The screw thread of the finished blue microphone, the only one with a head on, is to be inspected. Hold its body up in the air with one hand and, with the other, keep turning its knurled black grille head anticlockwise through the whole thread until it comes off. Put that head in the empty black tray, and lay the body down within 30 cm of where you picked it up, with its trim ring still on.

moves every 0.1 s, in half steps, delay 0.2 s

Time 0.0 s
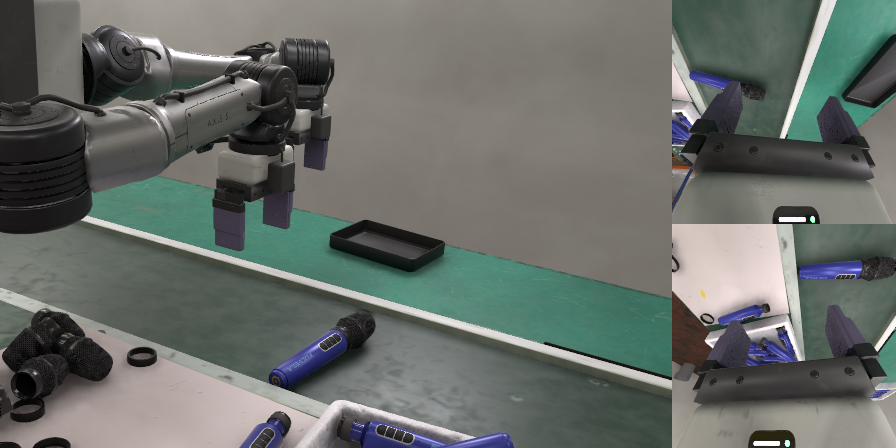C518 R480583495500600500548500588094e435545427 L490584574500600500548500588094e467556651

hold
B500504500
B500511500
B500516500
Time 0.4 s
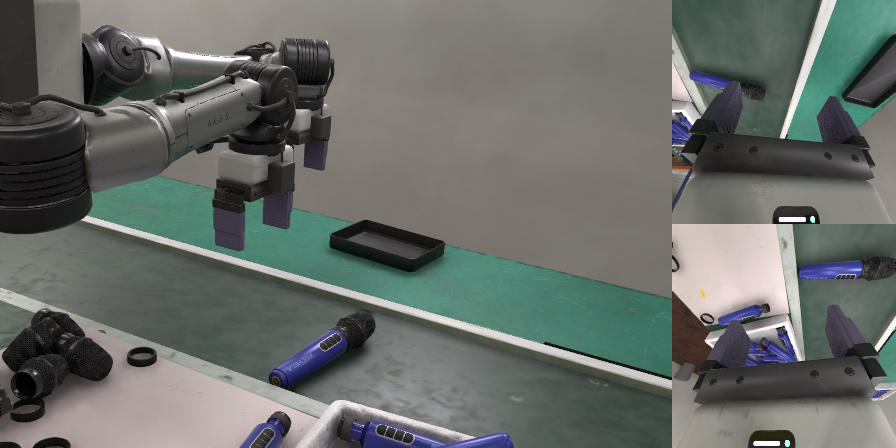C518 R480583495500600500548500588094e435545428 L490584574500600500548500588094e468556651

B500513500
hold
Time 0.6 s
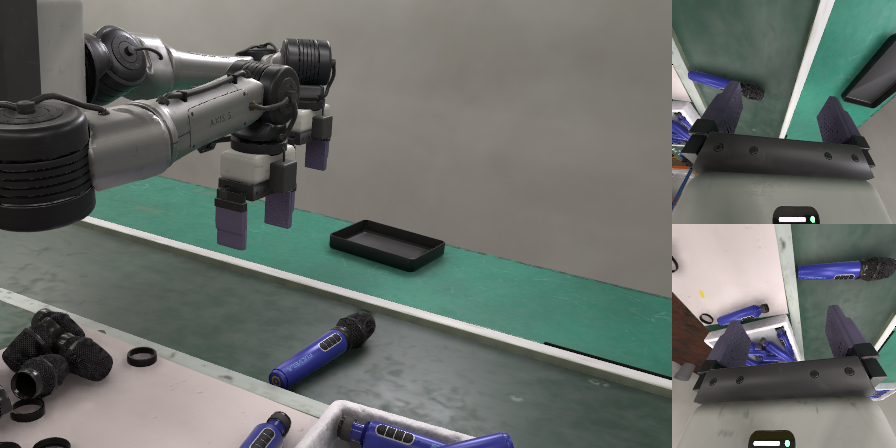C518 R481583497500600500548500588094e436545429 L491584576500600500548500588094e468556652

hold
hold
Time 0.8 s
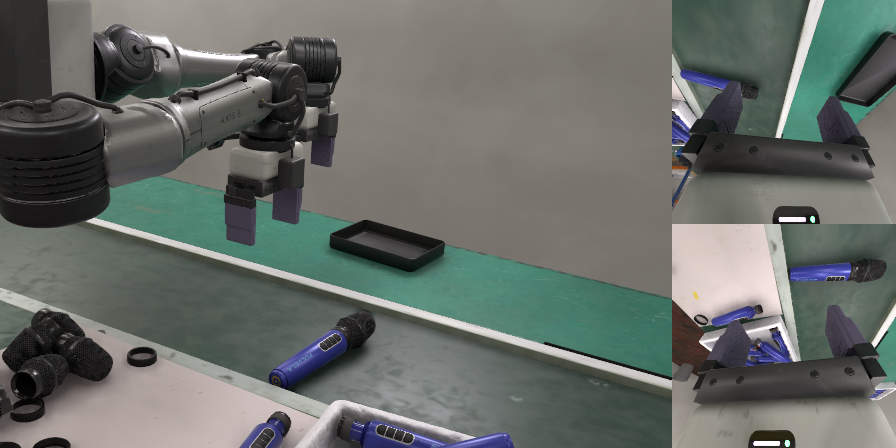C518 R483583501500600500548500588094e438545432 L493584580500600500548500588094e470556656

hold
hold
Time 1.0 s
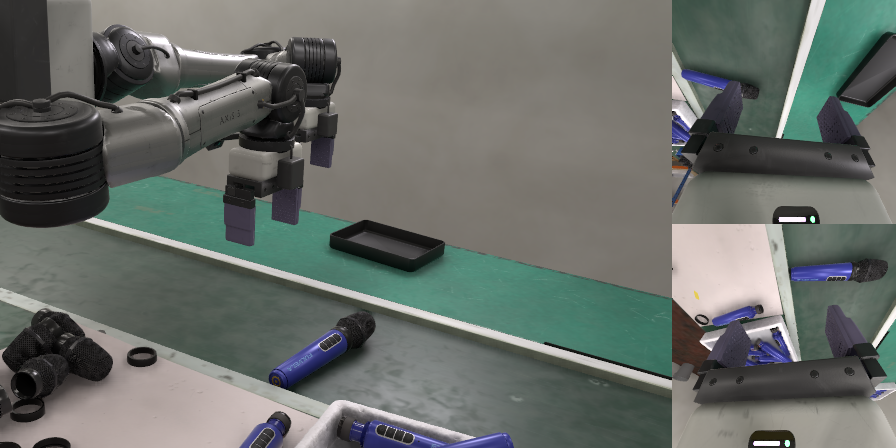C518 R482583499500600500548500588094e437545432 L492584578500600500548500588094e470556655

hold
hold
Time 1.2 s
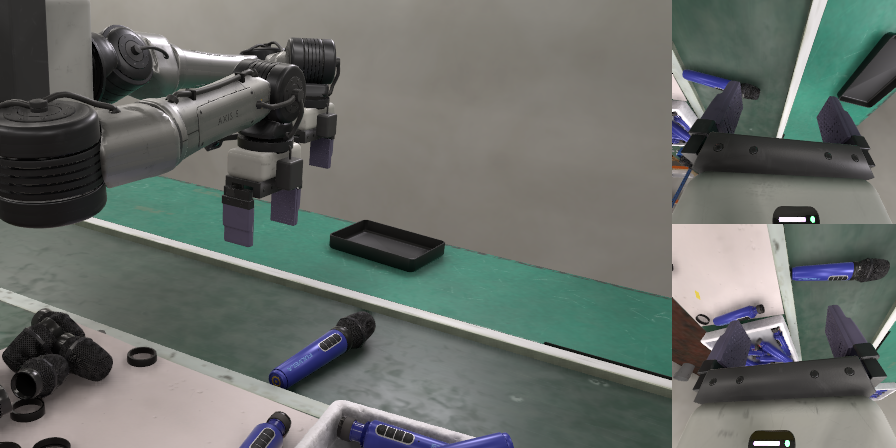C518 R482583500500600500548500588094e437545432 L493584579500600500548500588094e470556655

hold
hold
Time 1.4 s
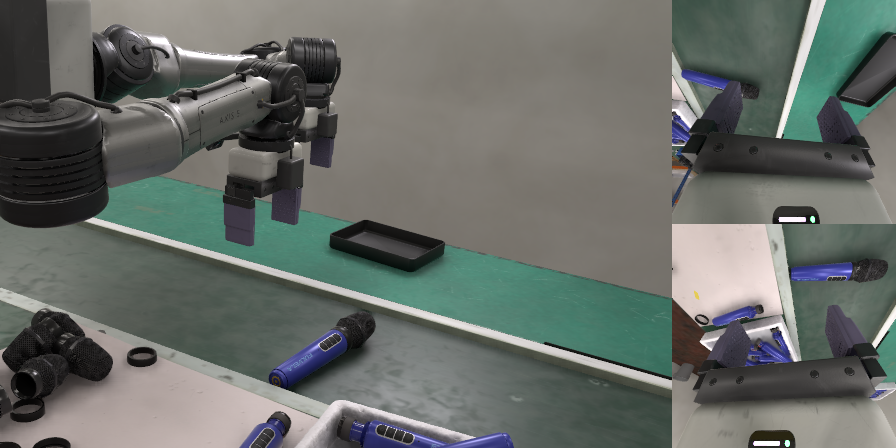C518 R482583500500600500548500588094e437545432 L493584579500600500548500588094e470556655

R512518510500484500478 L500500502500534500478
R521538519500468500500 L500500500500570500500
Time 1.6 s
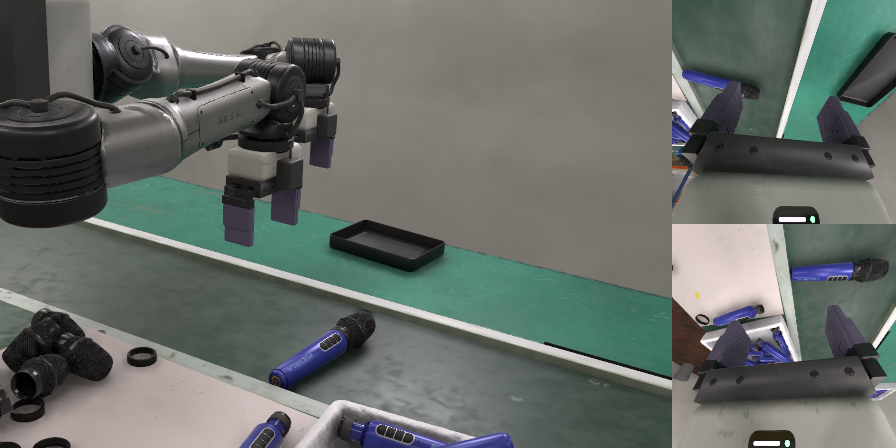C518 R482583500500600500548500588094e437545432 L493584579500600500548500588094e470556655

R526548524500456500500 L500500500500586500500
R526548524500450500500 L500500500500586500500
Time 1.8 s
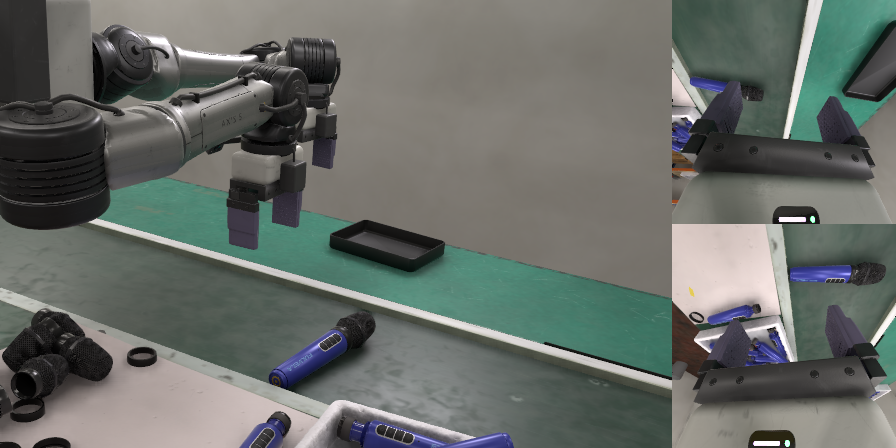C518 R484587501500600500538500592094e439547434 L493584579500600500568500574094e470556655

R526546522500448500500 L500500500500586500500
R524546520500448498500 L500500500500586500500
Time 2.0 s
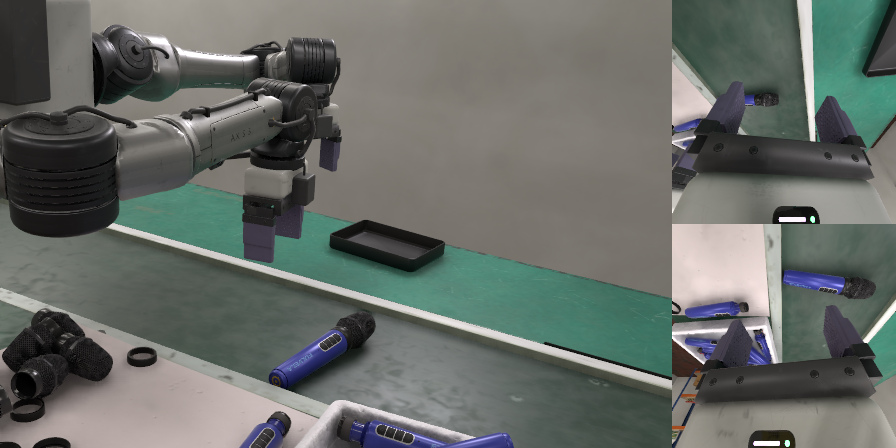C518 R487592504500600500521500598081e440550437 L493584579500600500587500549079e470556655

R521544519500446498500 L500500500500586500500
R521542519500446500500 L500500500500586500500
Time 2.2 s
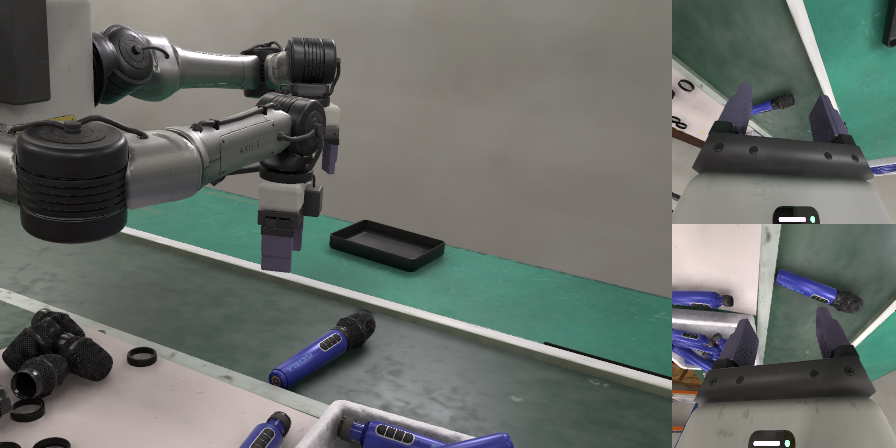C518 R490597506500600500502500600072e442553440 L493584579500600500598500520072e470556655

R519542517500446500500 L500500500500586500500
R519542517500448500500e508512525 L500500500500586500500
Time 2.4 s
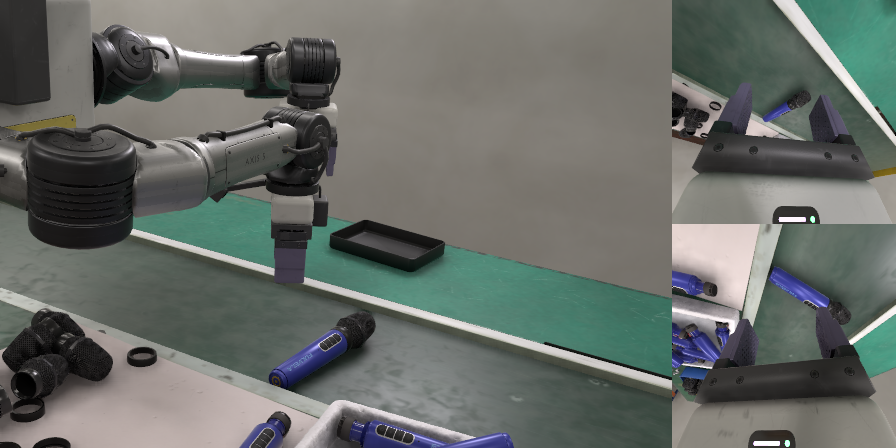C518 R491600508500600500487500599072e442554442 L493584579500600500600500496072e470556655

R517544515500448500500 L500500500500586500500
R517548513500446500500 L500500500500586500500
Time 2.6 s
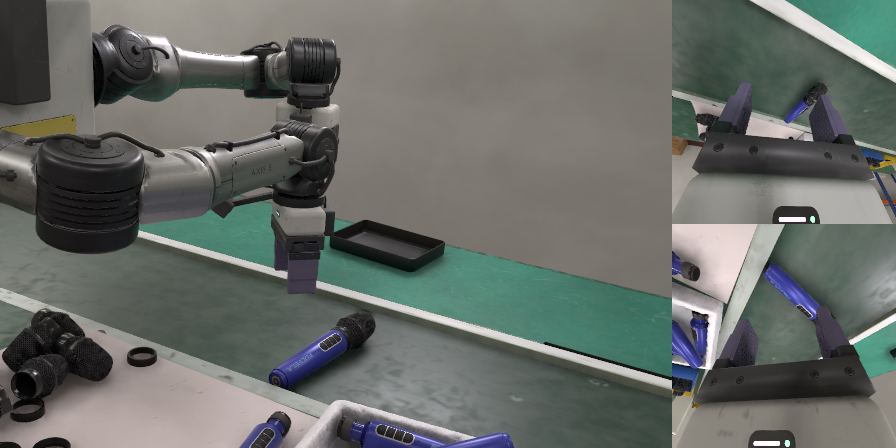C518 R493605510500600500468500595072e443556445 L493584579500600500594500466072e470556655

R517552513500446500500 L500500500500586500500
R515554514502448498500 L500500500500586500500
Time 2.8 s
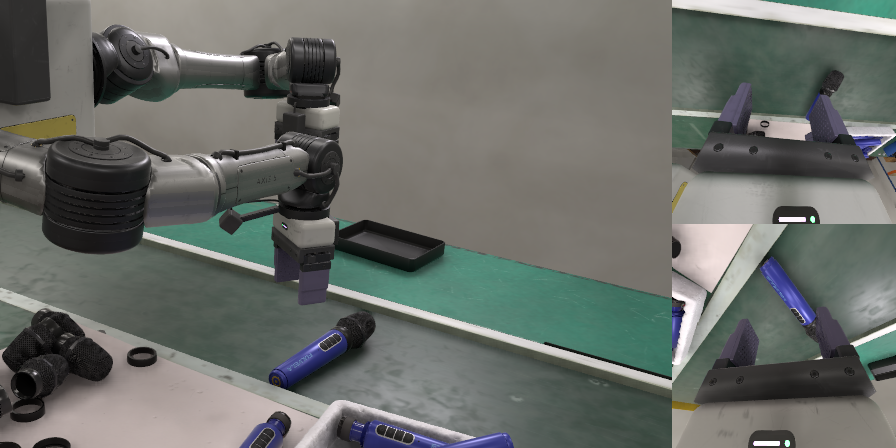C518 R495610511500600500451500587072e444557447 L493584579500600500579500438072e470556655

R510556510502454498500 L500500500500586500500
R507554505500462500500 L500500500500580500500
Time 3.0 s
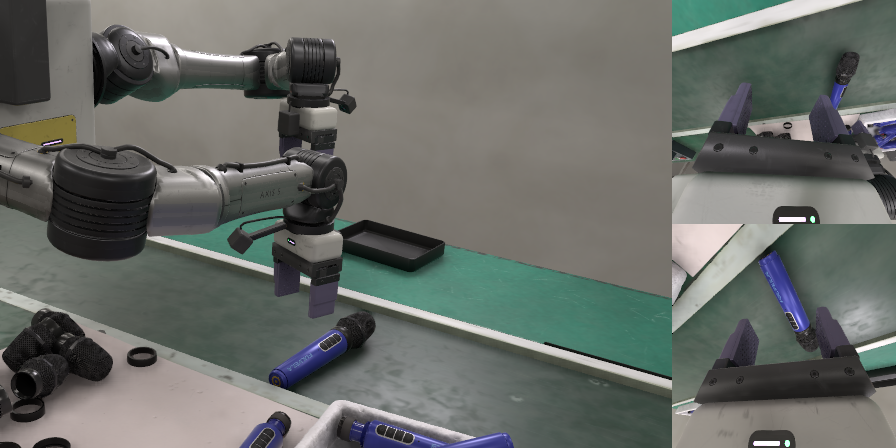C518 R497617513500600500431500572072e444562451 L493584579500600500549500413072e470556655

R502534502500476500500 L500500500500552500500
L500500500
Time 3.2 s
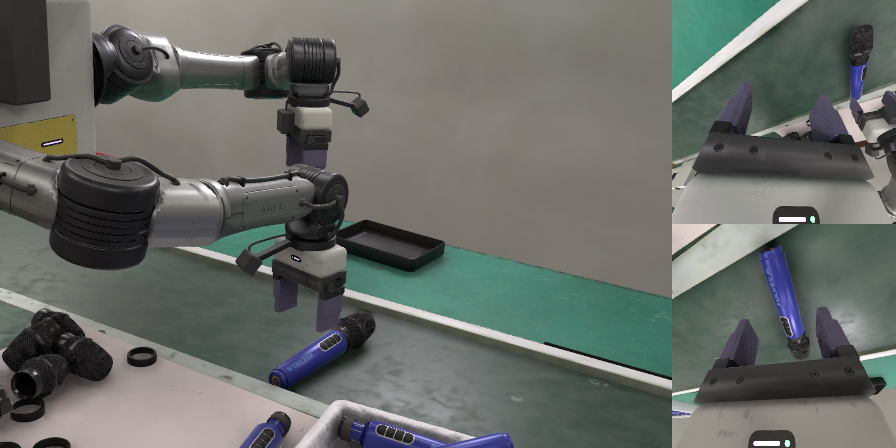C518 R498623514500600500421500562072e444565453 L493584579500600500521500402072e470556655

hold
hold
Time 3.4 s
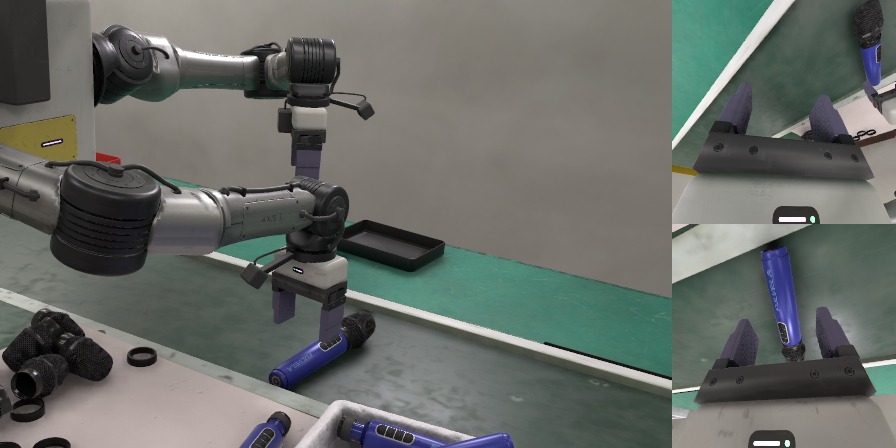C518 R498624514500600500419500558072e444566453 L493584579500600500513500401072e470556655

R502524502500502500482
R505552503
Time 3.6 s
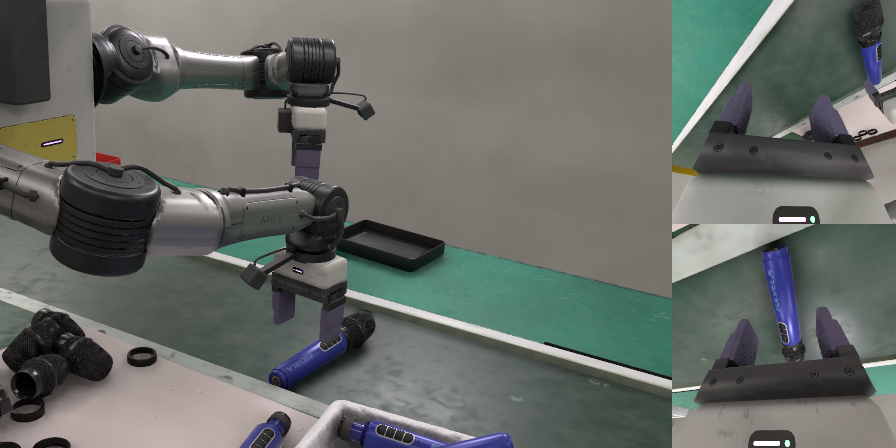C518 R498624514500600500419500558072e444566453 L493584579500600500513500401072e470556655

R503568504e497530519
R500564502
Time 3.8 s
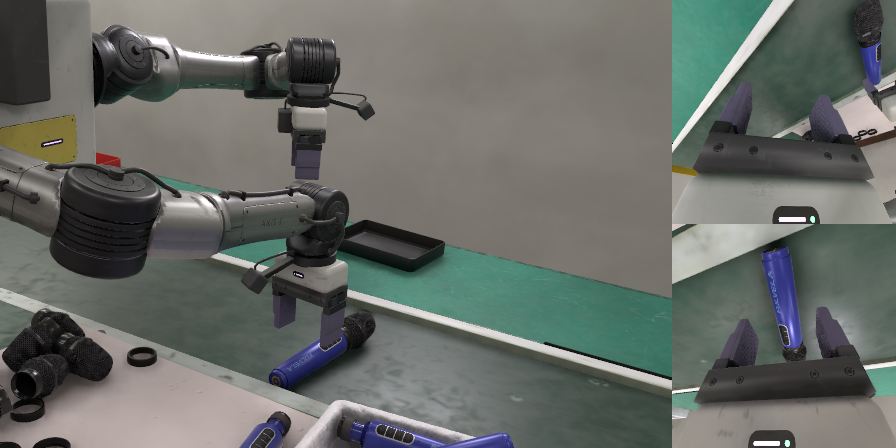C518 R498628514500600500419500559072e444566454 L493584579500600500513500401072e470556655

R502552500
R500538500
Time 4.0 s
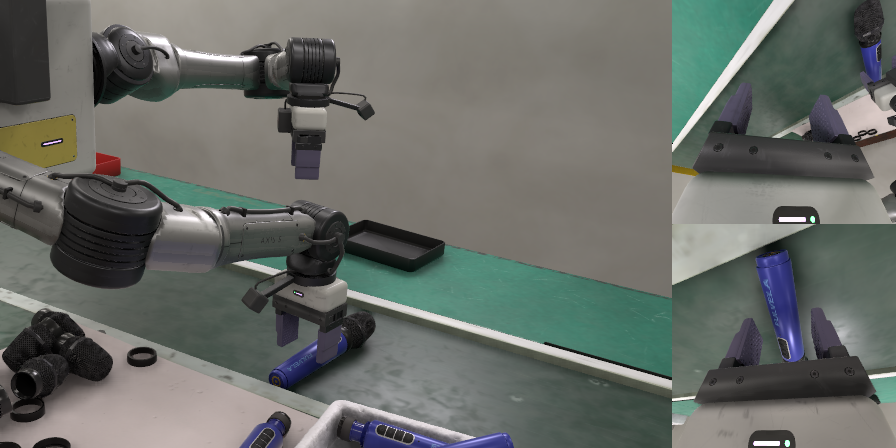C518 R499635514500600500419500559057e444570456 L493584579500600500513500401072e470556655

R500520500
hold
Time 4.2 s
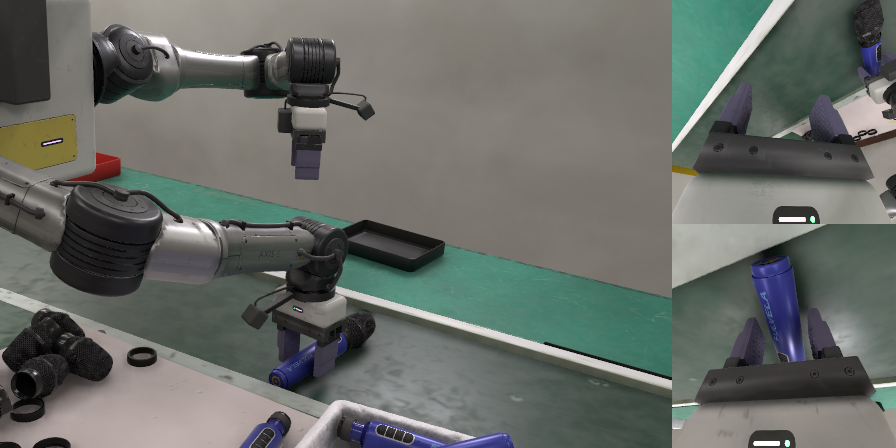C518 R499641514500600500419500559054e443574458 L493584579500600500513500401072e470556655

hold
R500500500500500500460
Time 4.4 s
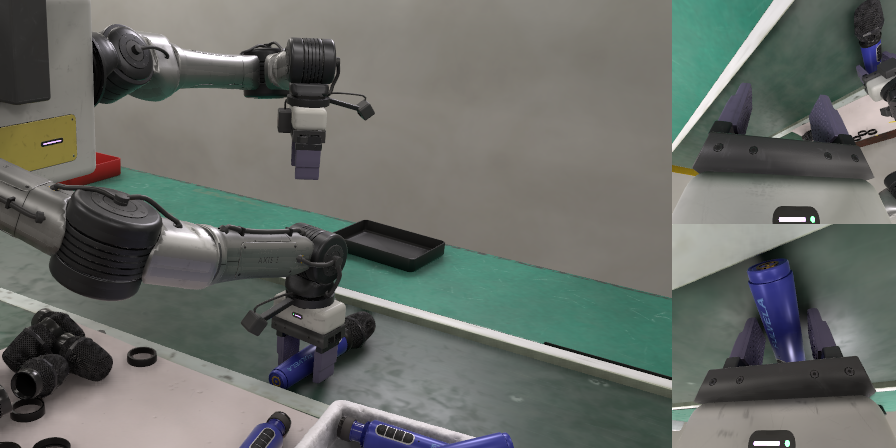C518 R499641514500600500419500559054e443574458 L493584579500600500513500401072e470556655

R500500500500500500460
R500500500500500500460
hold
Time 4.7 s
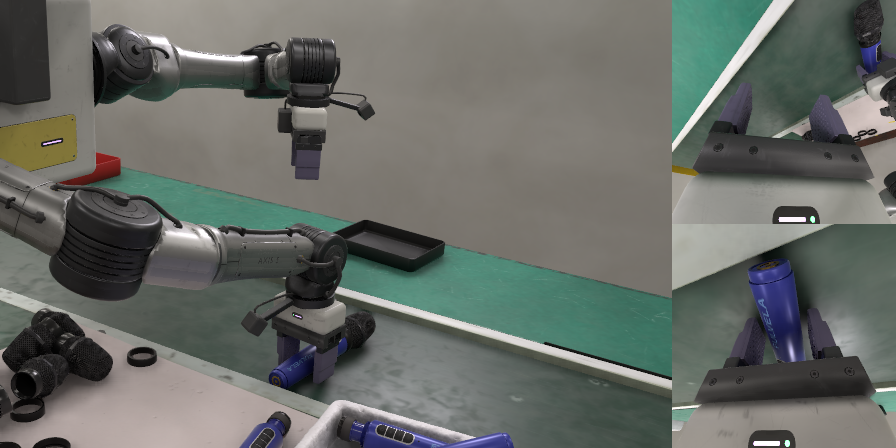C518 R499642514500600500419500559054e443575458 L493584579500600500513500401072e470556655

R500500500500500500460
R500500500500500500460
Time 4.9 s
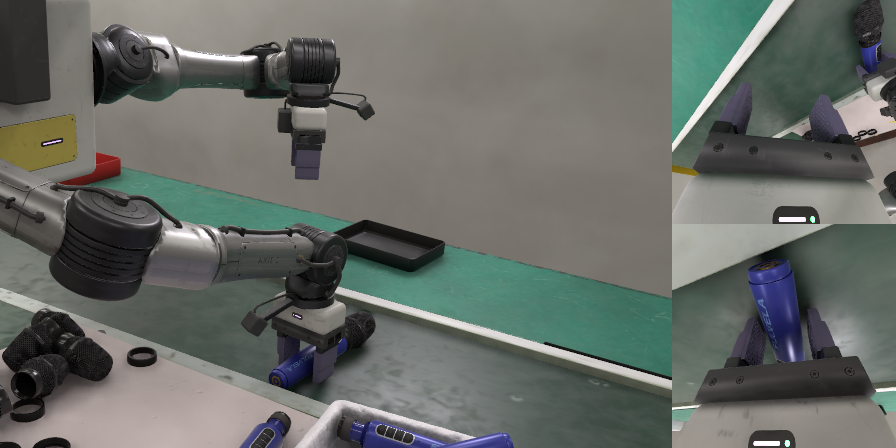C518 R499642514500600500419500559048e443575458 L493584579500600500513500401072e470556655

R500500500500500500463
hold
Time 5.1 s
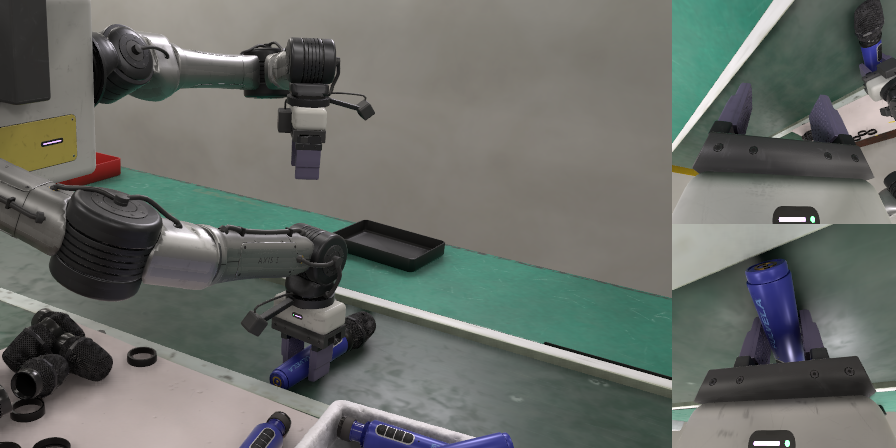C518 R499641514500600500419500559037e443575458 L493584579500600500513500401072e470556655

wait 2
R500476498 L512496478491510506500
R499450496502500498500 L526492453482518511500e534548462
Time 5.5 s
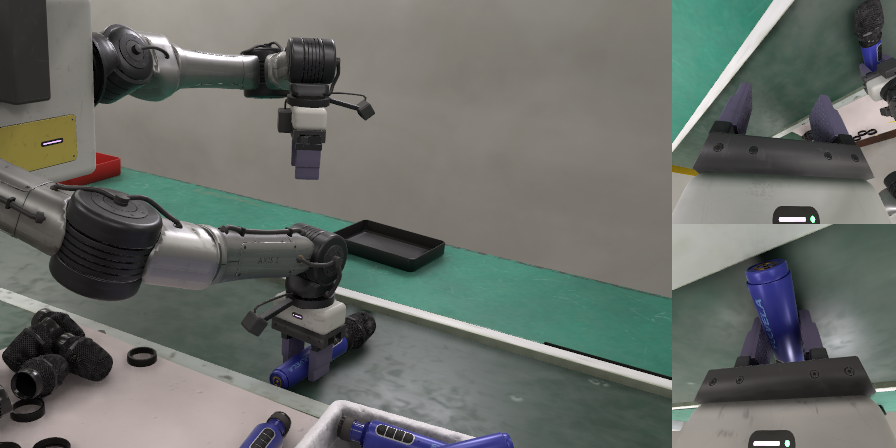C518 R499641514500600500419500559036e443575458 L493584579500600500513500401072e470556655

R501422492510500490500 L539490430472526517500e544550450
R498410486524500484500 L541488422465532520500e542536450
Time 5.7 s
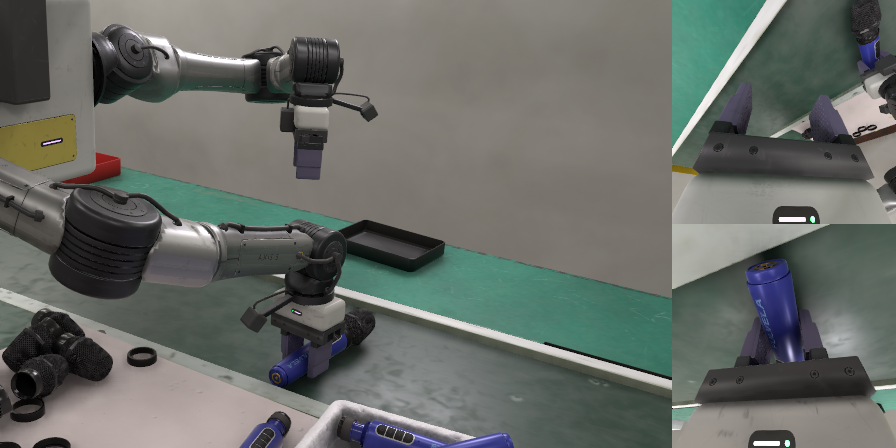C518 R498637514501600501419500559037e443572456 L495583575496600494507494400072e473561652

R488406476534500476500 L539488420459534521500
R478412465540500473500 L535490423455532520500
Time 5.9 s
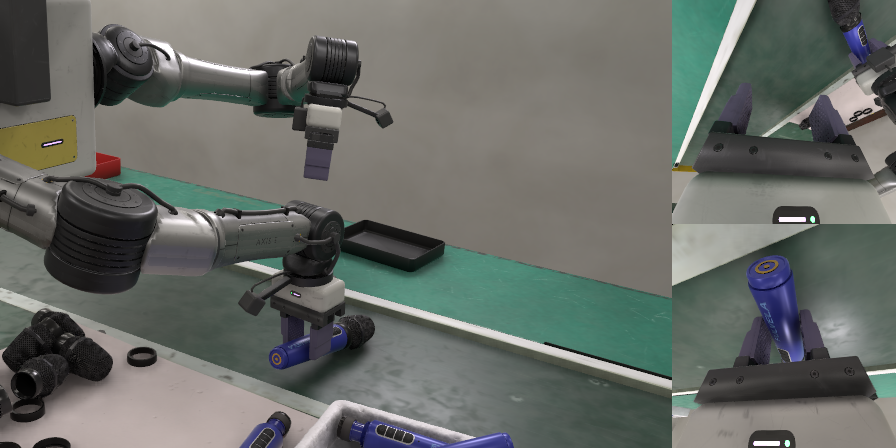C518 R498627513507599508419501559038e442568448 L500582567488598483496482402072e478565646

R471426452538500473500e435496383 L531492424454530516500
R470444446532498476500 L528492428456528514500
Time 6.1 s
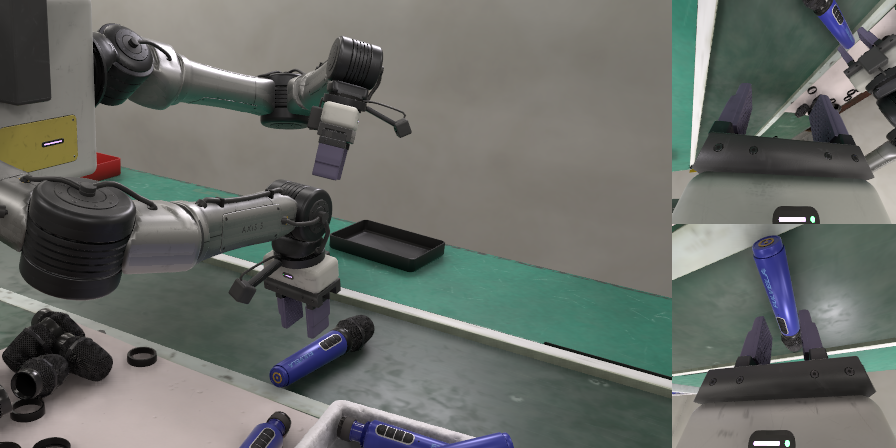C518 R496618509517596522419501559027e437567436 L504581558477593469486466407072e481570640

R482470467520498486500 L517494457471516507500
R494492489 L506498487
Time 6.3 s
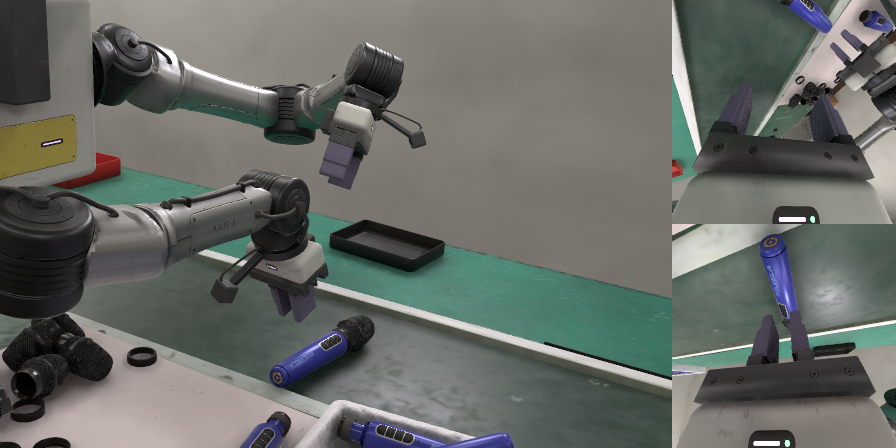C518 R493611504525591533419501559009e430567425 L507580551469585458479450416072e484575635

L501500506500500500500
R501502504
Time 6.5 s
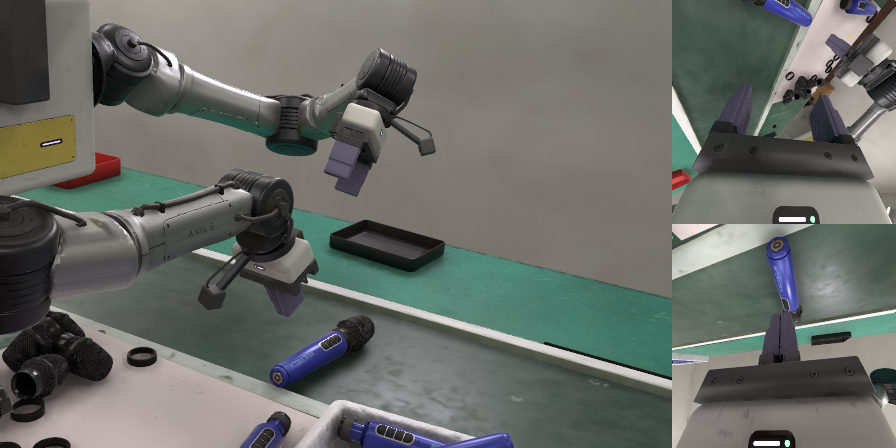C518 R492610502526589536419501558000e428568423 L507580548467582454478446419072e484577633

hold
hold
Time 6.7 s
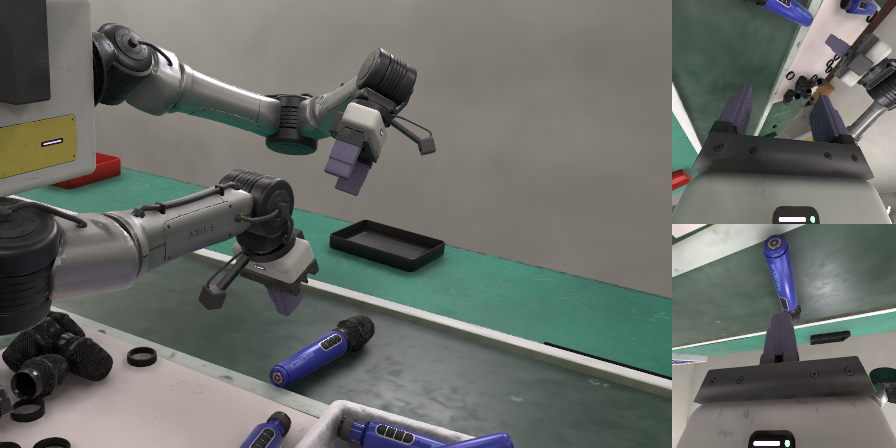C518 R493610503526589536419500558000e428568423 L508580549467583454478446419072e484577633

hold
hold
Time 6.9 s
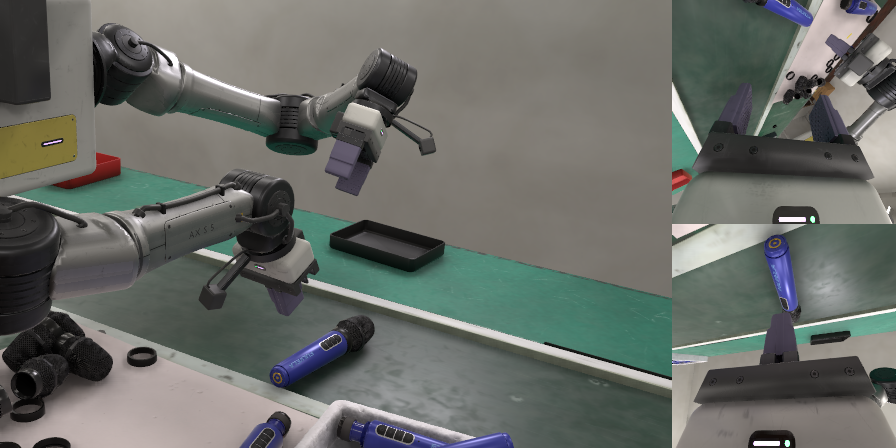C518 R492610502526590536419500558000e428568423 L508580549467583454478446419072e484577633

R508510509493500505540
R513522518484500511540
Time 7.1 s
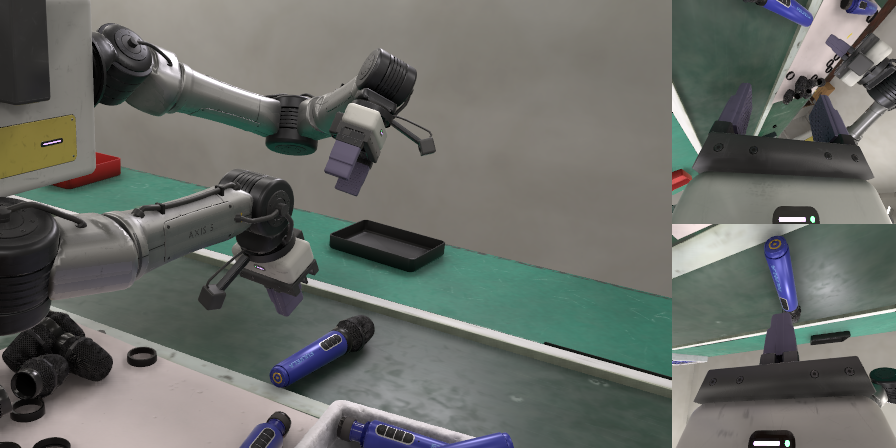C518 R492610502526589536419500558000e428568423 L508580549467583455478446419072e484577633

R516528524478498516540
R516530524475498519540
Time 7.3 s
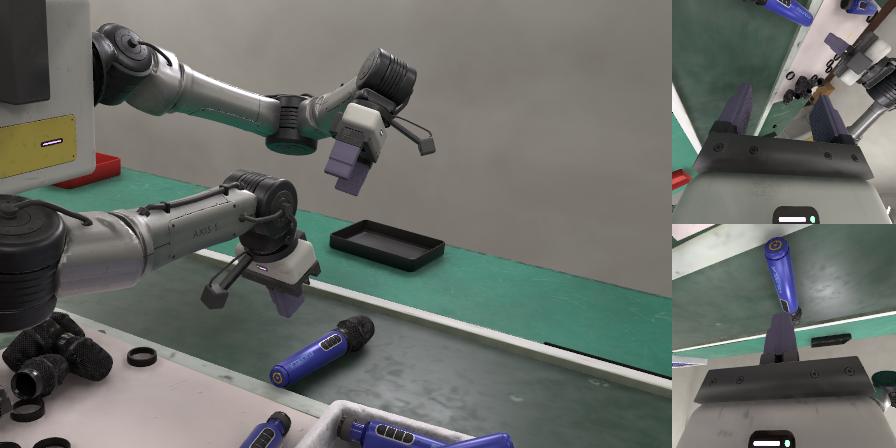C518 R494613504523592531419500558001e431567427 L507580549467583454478446419072e484577633

R514530520471500521540
R512530520469500522540
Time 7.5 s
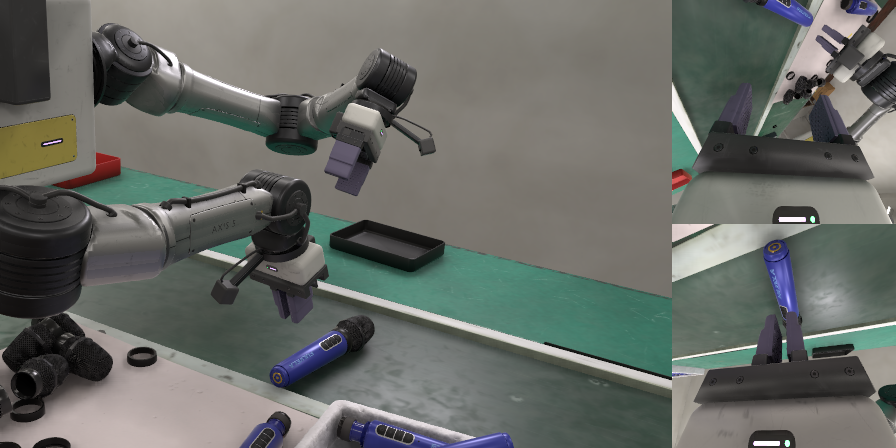C518 R495616506516596523418500558019e436566433 L508580549467583455478446419072e484576633

R513532518471498519538
R511532516474498517500
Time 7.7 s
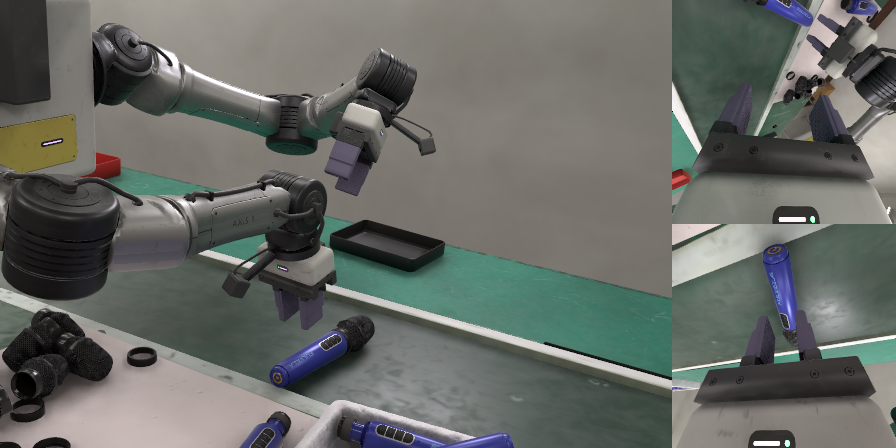C518 R496618508510598515418500558033e438565437 L508580549467583455478446419072e484577633

R508532511478500516500
R505532507482500513500
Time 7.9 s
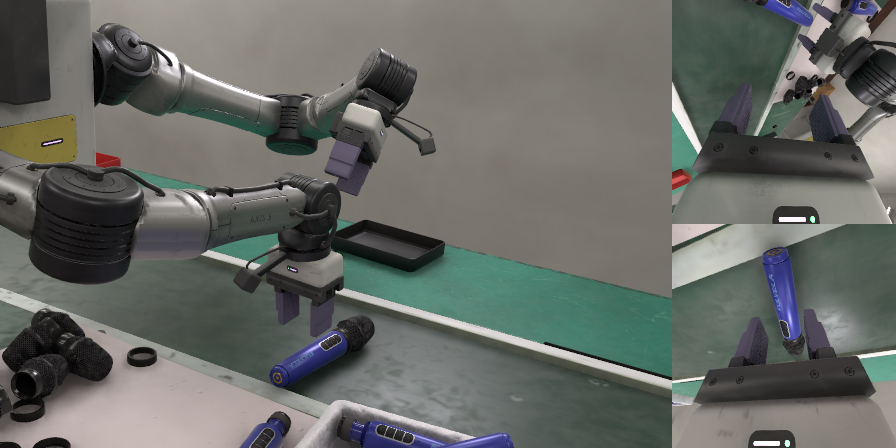C518 R498622510502600503418500557055e443564449 L508580549467583455478446419072e484577633

R503536504489500506500
R500542502
